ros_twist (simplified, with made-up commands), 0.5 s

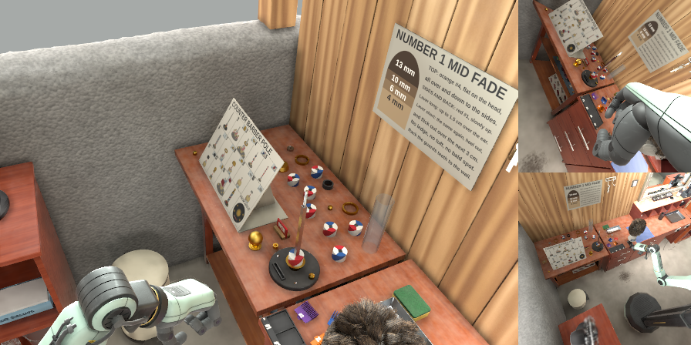R 631 88 1075, 9 -19 -98, 91 42 0, 14, tips 22 33 129, 23 80 131, 8 53 90, -13 48 80. Base. Camera 527 -334 1836, 36 68 -64, 90 -43 5

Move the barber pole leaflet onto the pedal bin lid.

twist: {linear: {x: 0.000, y: 0.000, z: 0.000}, angular: {x: 0.00, y: 0.00, z: 0.00}}
gripper: {position: 0.015}
thumb: {thumb_x: 0.000, thumb_y: 0.000, thumb_z: 0.000}
index: {index_x: 0.000, index_y: 0.000, index_z: 0.000}
middle: {middle_x: 0.000, middle_y: 0.000, middle_z: 0.000}
ring: {ring_x: 0.000, ring_y: 0.000, ring_z: 0.000}
cmd_vel: {linear: {x: -0.006, y: 0.000}, angular: {z: 0.099}}
